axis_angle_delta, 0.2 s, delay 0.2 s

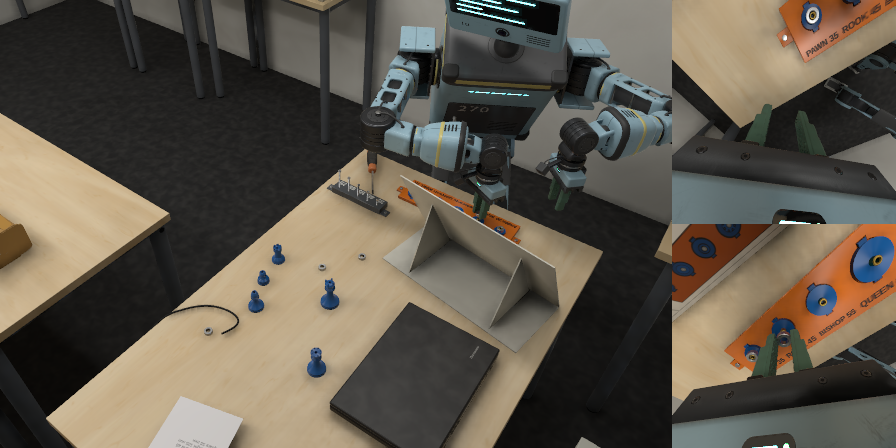R 472 -36 789, 0 0 -100, -85 -53 0, 19. L 488 153 863, 0 0 -100, -97 -26 0, 34. Base. Camera 1732 -305 1898, -72 -8 -69, -11 99 0

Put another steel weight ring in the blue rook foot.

right position: 0.0 0.1 -1.6; gripper: 0.0
left position: 0.0 0.0 0.0
base: 0.0 0.0 0.0
